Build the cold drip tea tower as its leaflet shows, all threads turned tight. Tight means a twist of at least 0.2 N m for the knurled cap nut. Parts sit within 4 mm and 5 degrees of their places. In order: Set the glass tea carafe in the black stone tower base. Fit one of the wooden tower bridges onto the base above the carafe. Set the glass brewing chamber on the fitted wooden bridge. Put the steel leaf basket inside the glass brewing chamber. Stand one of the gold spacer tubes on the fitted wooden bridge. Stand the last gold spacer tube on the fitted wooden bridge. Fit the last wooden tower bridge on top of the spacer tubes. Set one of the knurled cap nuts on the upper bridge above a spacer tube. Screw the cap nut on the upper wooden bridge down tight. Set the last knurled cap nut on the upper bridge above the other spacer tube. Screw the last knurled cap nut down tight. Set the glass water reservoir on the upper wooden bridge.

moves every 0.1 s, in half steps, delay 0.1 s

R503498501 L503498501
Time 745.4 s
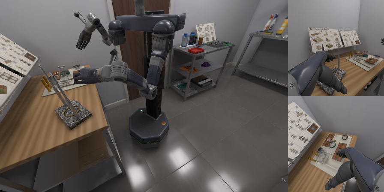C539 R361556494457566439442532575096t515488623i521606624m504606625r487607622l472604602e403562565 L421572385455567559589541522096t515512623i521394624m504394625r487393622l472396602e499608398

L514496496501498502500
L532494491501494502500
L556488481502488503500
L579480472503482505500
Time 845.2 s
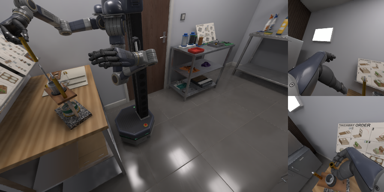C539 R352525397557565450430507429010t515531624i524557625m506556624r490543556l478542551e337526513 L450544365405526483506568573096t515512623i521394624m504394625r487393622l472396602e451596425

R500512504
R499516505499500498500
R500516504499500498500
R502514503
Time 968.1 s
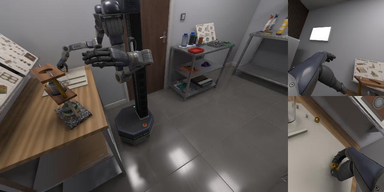C539 R275626533500600500420500440018t515529624i523562625m506562625r490541557l479541552e367572578 L444544367404526487508567573096t515512623i521394624m504394625r487393622l472396602e454597434

hold
Rr500501499
R503488501e498486504 L503490501e500490500
R503472501e498468504 L503474501e500474500
R503456501e498458501 L503458501e502462499
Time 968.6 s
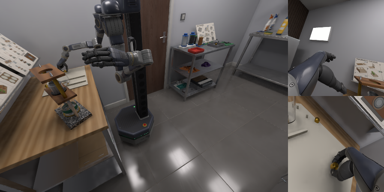C539 R275625533500600500420500440018t515529624i523562625m506562625r490542556l478541551e366569578 L444542367404526487508567573096t515512623i521394624m504394625r487393622l472396602e454595434

R503450501e498456501 L503452501e502458496
R503450501e498458501 L504452500e501458495
R502456499e499458498 L503456501e501460497
R502468499e498462497 L503470501e497462506
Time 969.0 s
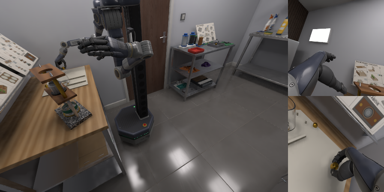C539 R275614533500600500420500440018t515529624i523562625m506562625r490542556l478541551e366559579 L444531367404526487508567573096t515512623i521394624m504394625r487393622l472396602e455585433

Re500476496 L503488501e496476509
hold
hold
L502498499
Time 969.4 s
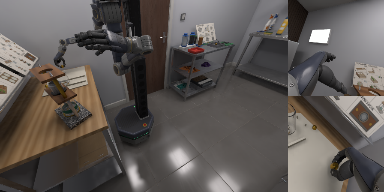C539 R275612533500600500420500440018t515529624i523562625m506562625r490542556l478541551e366557578 L444529367404526487508567573096t515512623i521394624m504394625r487393622l472396602e454582434

hold
R504494500
R513484490
R522474475
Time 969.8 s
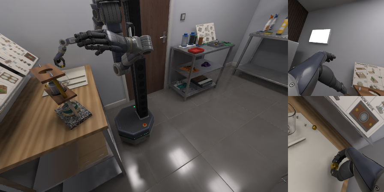C539 R275611533500600500420500440018t515529624i523562625m506562625r490542556l478541551e367557579 L444529367404526487508567573096t515512623i521394624m504394625r487393622l472396602e454582434

R535462456
R545452439
R551446428500492500500e498496501
R554444426500480500500e489490502
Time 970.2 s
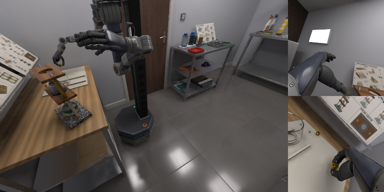C539 R283602521500600500420500440018t515529624i523562625m506562625r490542556l478541551e368557579 L444529367404526487508567573096t515512623i521394624m504394625r487393622l472396602e454582434

R555444428500474500500e485488497 L503500501
R557446427497472499500e480488493
R557446427497470499500e474484492
R557444427500468500500e470482488
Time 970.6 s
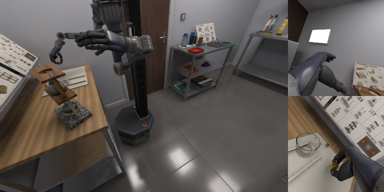C539 R295590505499600499434499425018t515529624i523562625m506562625r490542556l478541551e364555578 L444529367404526487508567573096t515512623i521394624m504394625r487393622l472396602e454582434

R558444429500468500500e465478484
R558444429497466499500e463476480
R558444429497464499500e460474475
R559444430498462501500e458472469
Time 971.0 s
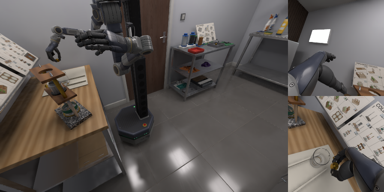C539 R307578488499600499455499411018t515529624i523562625m506562625r490542556l478541551e356550574 L444529367404526487508567573096t515512623i521394624m504394625r487393622l472396602e454582434

R559444430498462501500e458470464
R559444430497464499500e457466458
R560444432499464498500
R558442433497464499500
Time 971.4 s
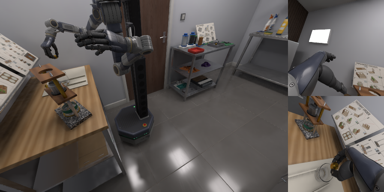C539 R319566472499600498482498402018t515529624i523562625m506562625r490542556l478541551e346542565 L444529367404526487508567573096t515512623i521394624m504394625r487393622l472396602e454582434

R557442431497466499500
R560444432498468501500
R560444432498470501500e469458432
R558444433499472498500e474458429
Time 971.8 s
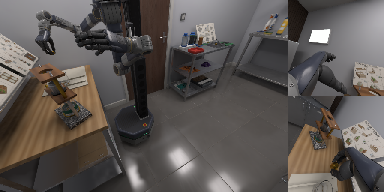C539 R332554456500600497508497400018t515529624i523562625m506562625r490542556l478541551e339534551 L444529367404526487508567573096t515512623i521394624m504394625r487393622l472396602e454582434

R552448439499476498500e481460432
R544456449498480501500
R529466459498486501500
R517476469499492498500
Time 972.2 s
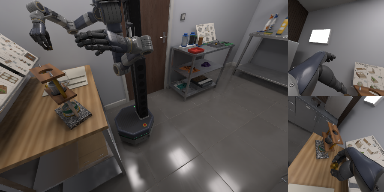C539 R342543443500600497526497403018t515529624i523562625m506562625r490542556l478541551e335526537 L444529366404526487508567574096t515512623i521394624m504394625r487393622l472396602e454582434

R505488485
R502496499
R500498504498500501500
hold
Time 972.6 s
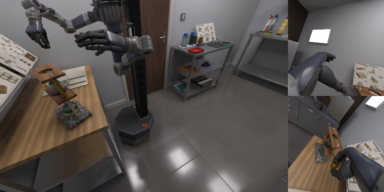C539 R343541439501600497528496404018t515529624i523562625m506562625r490542556l478541551e335525535 L444529366404526487508567574096t515512623i521394624m504394625r487393622l472396602e454582434

Rt500517495m500493498r500501499 B500501501
B501507508
B503519521
B504532536
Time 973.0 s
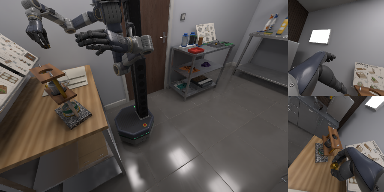C539 R344541437501600496529495405018t514529624i523562625m506562625r490543556l478541551e335525528 L446528366405526485507568573096t515512623i521394624m504394625r487393622l472396602e457582431

R510500485 B504542548
B505549556
B505553560
B505553560
